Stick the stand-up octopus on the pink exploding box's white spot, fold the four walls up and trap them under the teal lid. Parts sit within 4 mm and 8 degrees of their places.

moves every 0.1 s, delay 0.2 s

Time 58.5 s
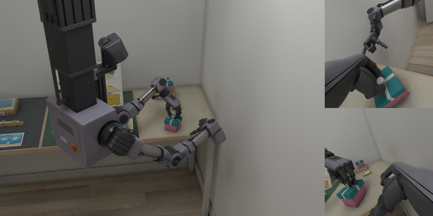C533 R548828700427550547547486587077t510485621i522542563m505611625r489538558l473536554e508807606 L516826723505600499412505548014t516470624i522439626m505442625r488457555l472460551e440798682

hold
Lm500508496
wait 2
L499504500
L499505500
L499506500
L499506499
L498506498
hold
L498506497
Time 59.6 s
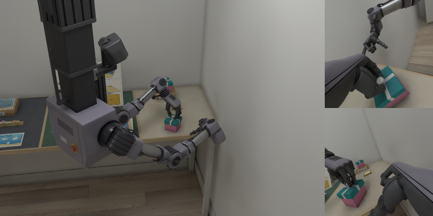C533 R548828700427550547547486587077t510484621i522542563m505611625r489538558l473536554e508807606 L516826723505600499412505548013t516469624i522439625m505442624r488457555l472460551e440798682

L497506496
L497505496
R499500499 L498504497
L499503497
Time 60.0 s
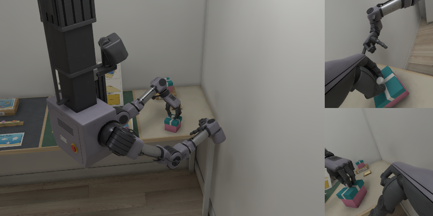C533 R548828700427550547547486587077t510484621i522542563m505611625r489538558l473536554e508807606 L516826723505600499412505548013t515469624i522439625m505442625r488457555l472460551e440799682

L499502498
hold
hold
Lt498502500i500496500m500496500
Lt497510500
